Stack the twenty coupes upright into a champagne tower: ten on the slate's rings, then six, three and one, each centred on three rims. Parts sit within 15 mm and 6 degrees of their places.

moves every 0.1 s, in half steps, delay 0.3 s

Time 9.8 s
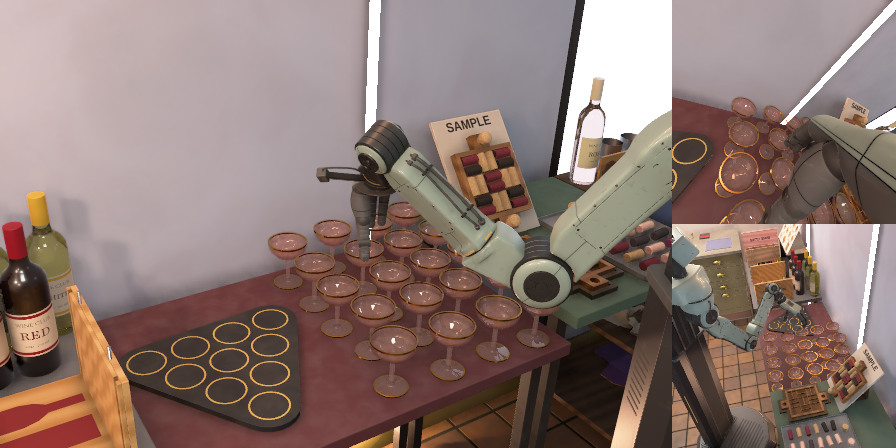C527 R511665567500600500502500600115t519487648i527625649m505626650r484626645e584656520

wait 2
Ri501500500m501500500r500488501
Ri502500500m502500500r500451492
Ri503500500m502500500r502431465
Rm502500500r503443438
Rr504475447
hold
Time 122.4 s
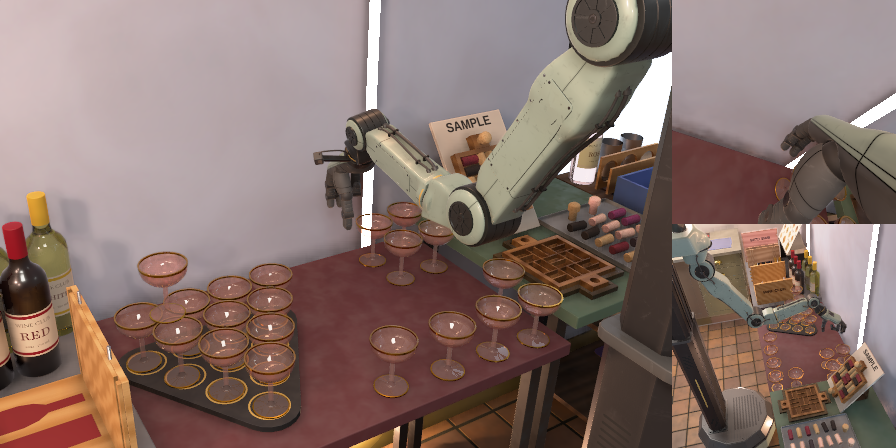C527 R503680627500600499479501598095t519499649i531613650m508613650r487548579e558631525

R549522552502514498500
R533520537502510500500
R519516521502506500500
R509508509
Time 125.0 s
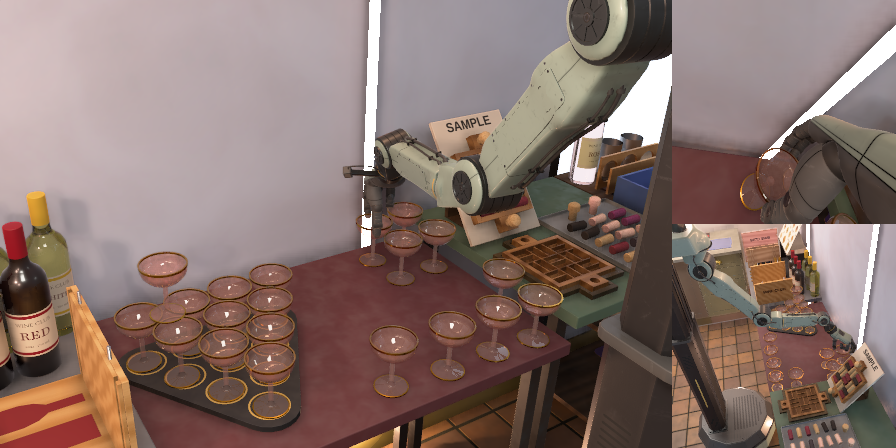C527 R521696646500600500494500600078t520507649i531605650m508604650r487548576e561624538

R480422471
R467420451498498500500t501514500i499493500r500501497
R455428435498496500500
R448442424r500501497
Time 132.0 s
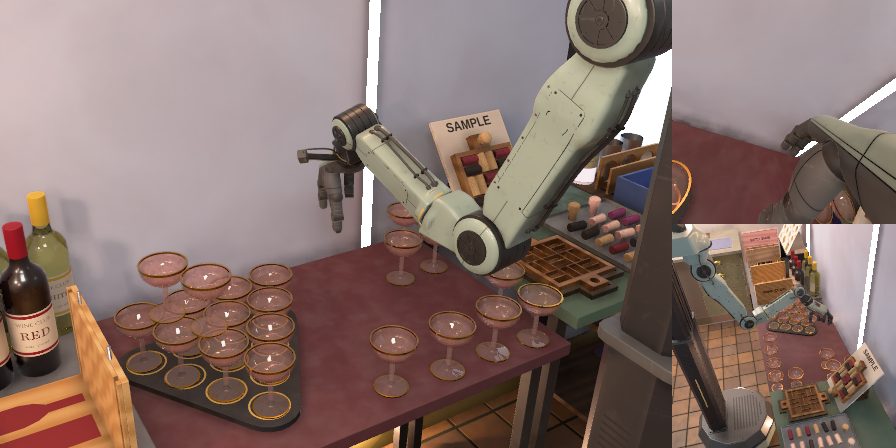C527 R498671605500600499484501599095t519499648i531613650m508613650r487548579e559637512

R561520582502502500500
R561520582
R561520582
R561520584502502500500
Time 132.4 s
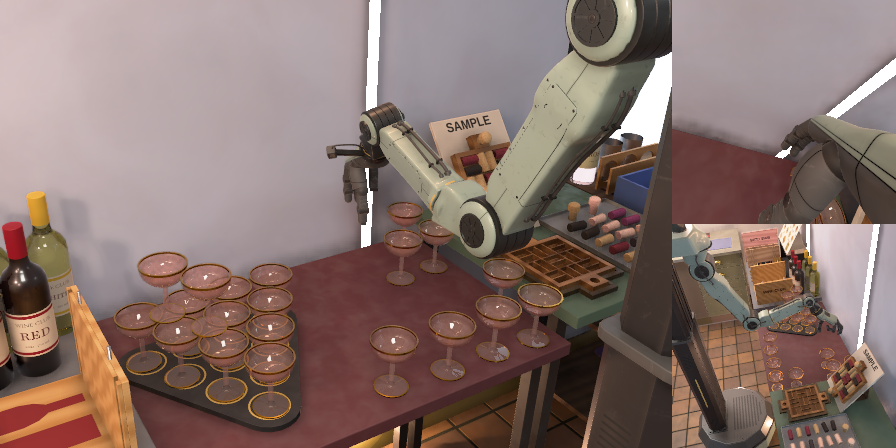C527 R512676624501600499485501599095t519499648i531613650m508613650r487548579e562635520

R561522584
R561524582
R560524577
R551522568502502500500
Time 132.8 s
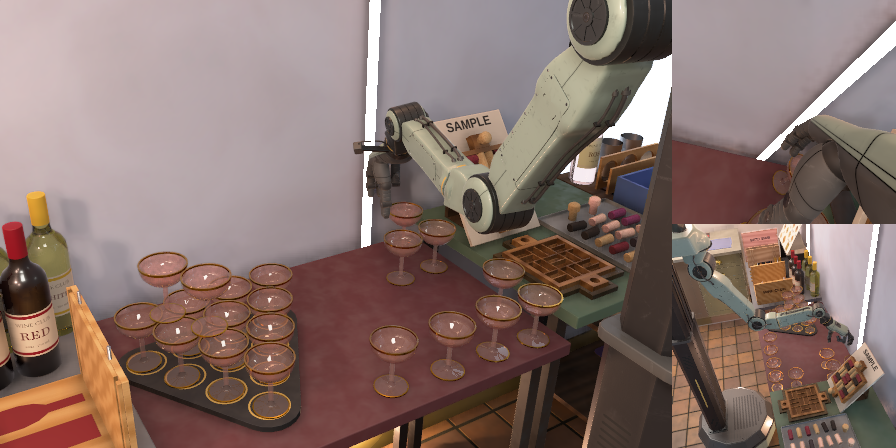C527 R525680642500600499486501599095t519499648i531613650m508613650r487548579e565630532

R542522559
R527520540
R515516522502502498500
R505508509
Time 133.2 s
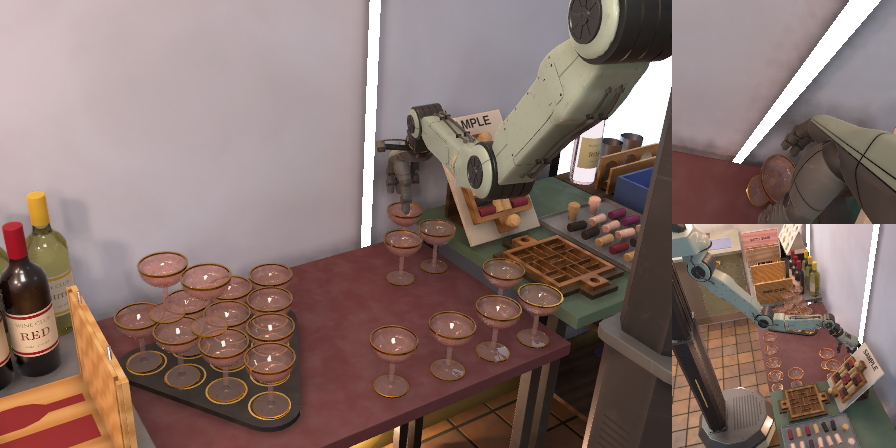C527 R538686659500600499487501599095t519499648i531613650m508613650r487548579e568621545

hold
hold
hold
hold
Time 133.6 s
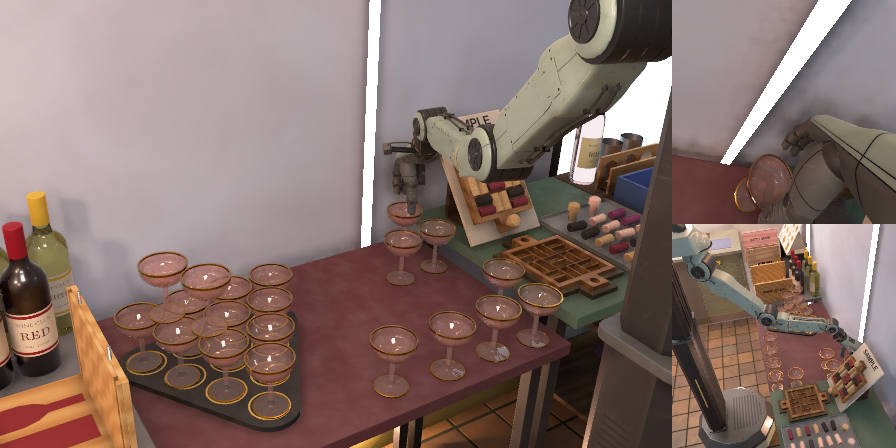C527 R541689663500600500487500599095t519499648i531613650m508613650r487548579e569615552

hold
R498500500
R496500501
hold
R498500500
hold
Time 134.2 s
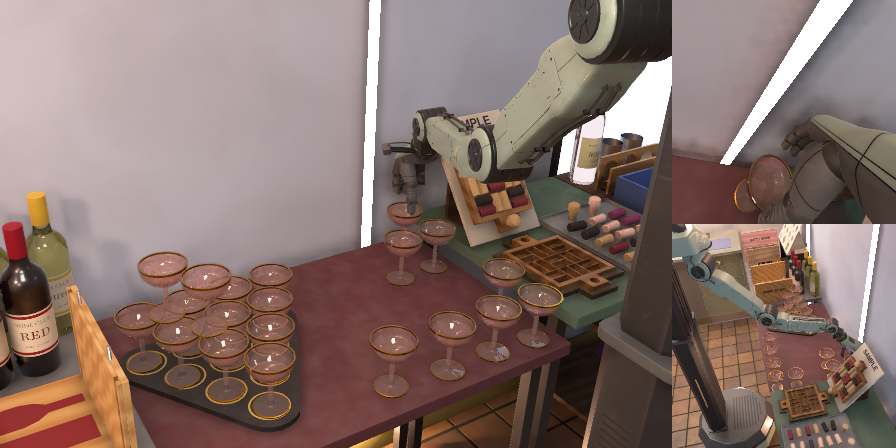C527 R541689663501600500487500599095t519499648i531613650m508613650r487548579e569616551

hold
R502514498
R502530498t500501500i500499500
R502534500i500498500m500499500
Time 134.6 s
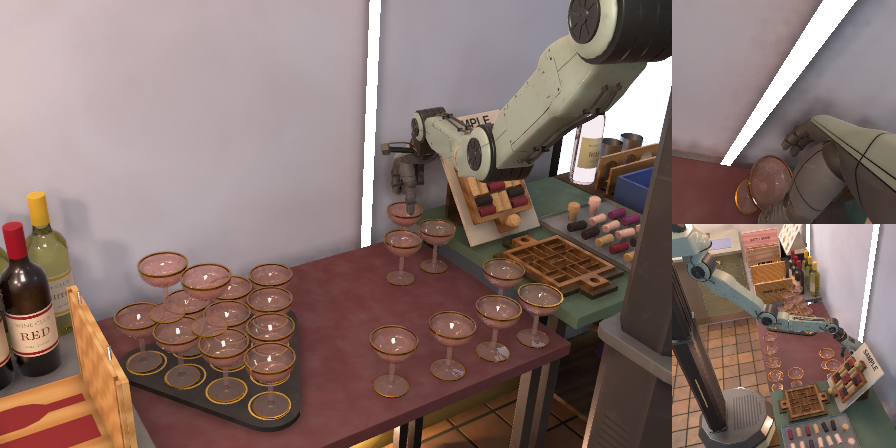C527 R540689663501600500487500599095t519499648i531613650m508613650r487548579e568615552

R500526500t500503500m500498500
R500516500t500506500i500495500m500495500
R500508500t500509500i500492500m500492500
Rt500506500i500495500m500490500
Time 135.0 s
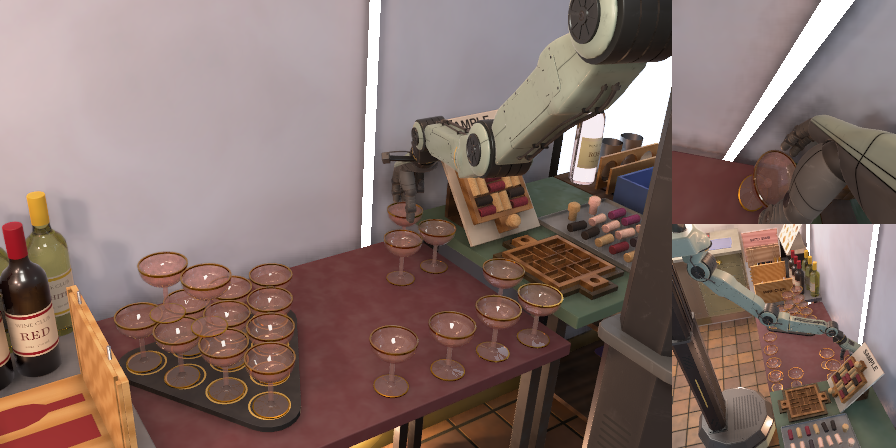C527 R541695663501600500487500599093t519500648i531612650m508613650r487548579e568614553

Rt500501500i500495500m500495500
Rt500504500i500498500m500499500
Rt500510501i499497501m500498500r500500498
Rt501515500i499495500m500496499r500500496
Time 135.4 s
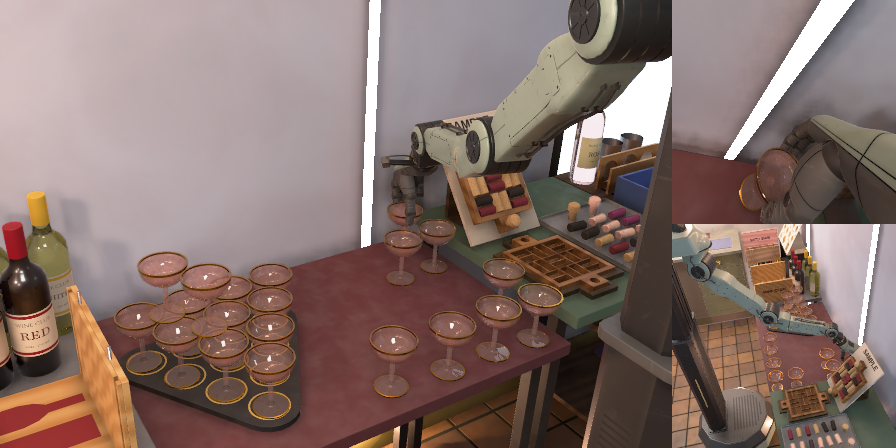C527 R541696663501600500487500599080t519506648i531606650m508605650r487548579e568613554

Rt501514500m500495499
R500498500i500493500m500493500r500500497
R500484500m500493500r500500497
R496468497500498502500t500512500r500500497
R484450488500494502500r500501497
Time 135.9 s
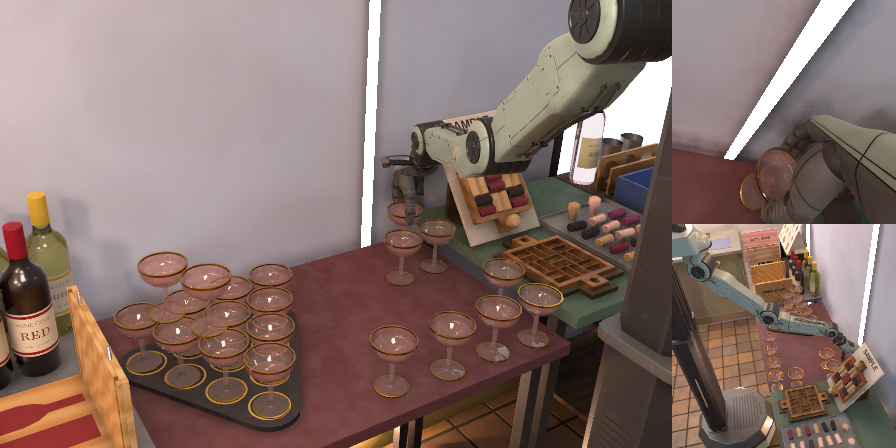C527 R541696663501600500487500599078t520509649i531605650m508606649r487548576e568613554

R469438475500492500500r500501497
R447442458498490500500
R431450446498488500500r500501497
R424458440500488500500
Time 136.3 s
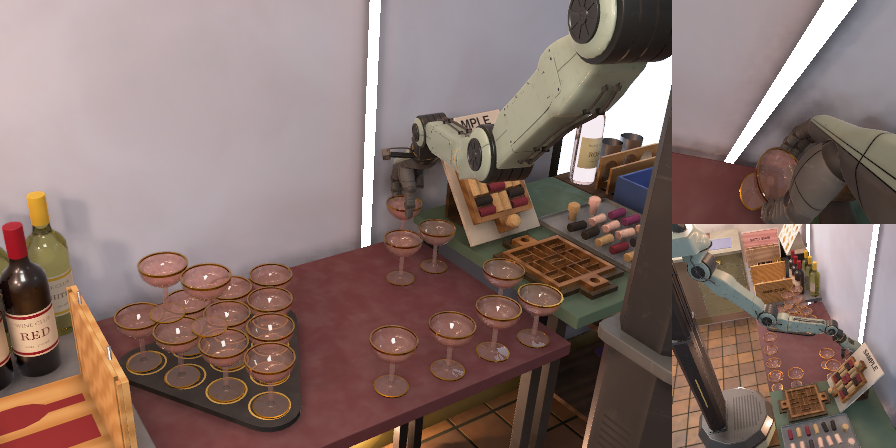C527 R539690662500600500485500599078t519508649i531605650m508606650r487549572e568616551

R420464438500488500500
R420470436498488500500r500502499
R412472437498486500500
R414476435498488500500
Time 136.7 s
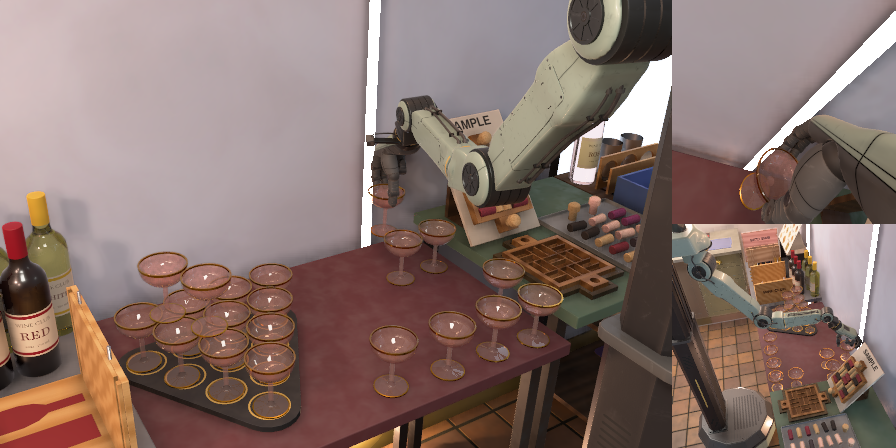C527 R526678651500600501477499597078t519508649i531605650m508606650r487550569e565623541

R419476434498488500500
R423476430498488500500
R427476431500488500500
R427476431500488502500
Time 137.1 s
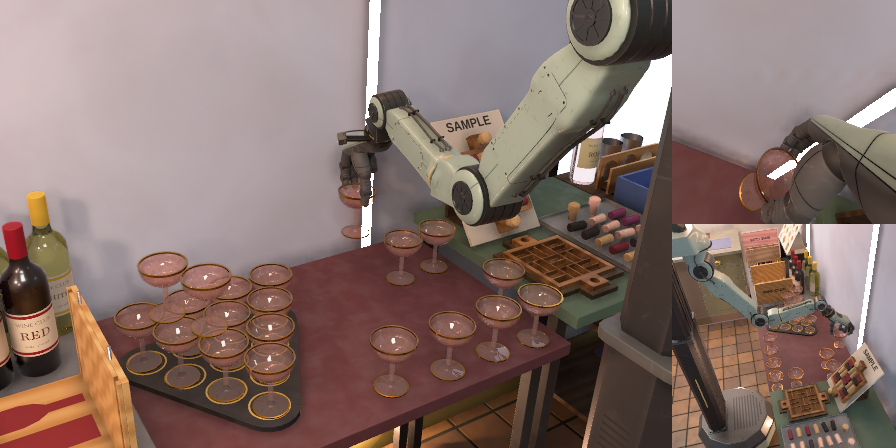C527 R508672637500600500469500595078t519508649i531605650m508605650r487552567e560627533

R427478429498488502500
R428476425498488500500
R430476423498488500500
R432476423498488500500
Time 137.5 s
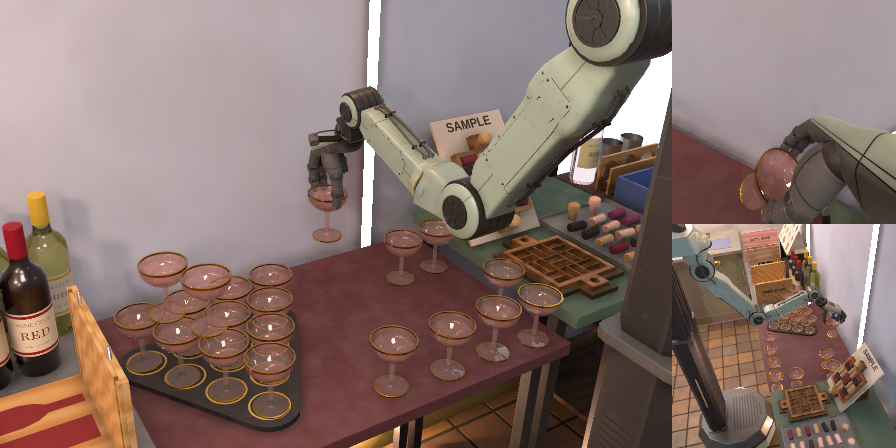C527 R491667621500600501460499592078t519508649i531605650m508605650r487552567e555630526

R435476422498488500500
R437476420500488502500
R439478418500490502500
R441478417498490500500
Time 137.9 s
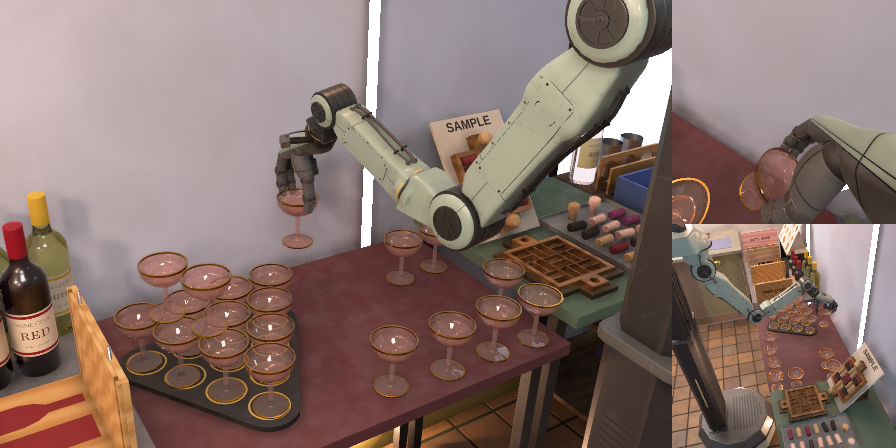C527 R476662604501600500452500588078t519508649i531605650m508605650r487552567e550631520

R441476417498488500500
R440478414500488500500
R442484415500488500500
R442492413498488500500
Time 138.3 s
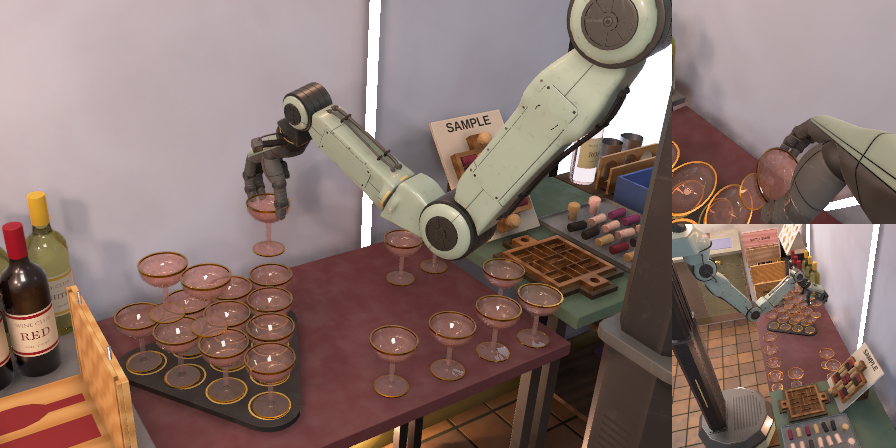C527 R462657586500600500445500584078t519508649i531605650m508605650r487552567e545631514

R443498417498488500500
R452514428498488500500
R464528444498488502500
R478532469500492502500
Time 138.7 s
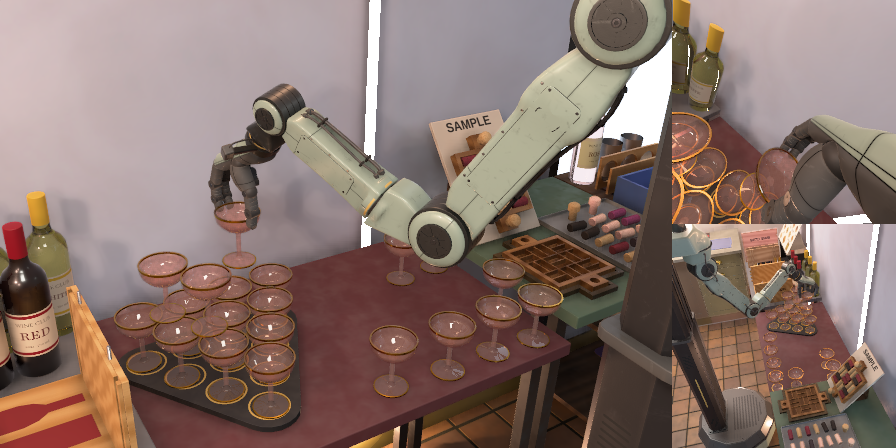C527 R449654567500600500438500578078t519508649i531605650m508605650r487552567e540631507

R492528489
R498514498
hold
R500498498
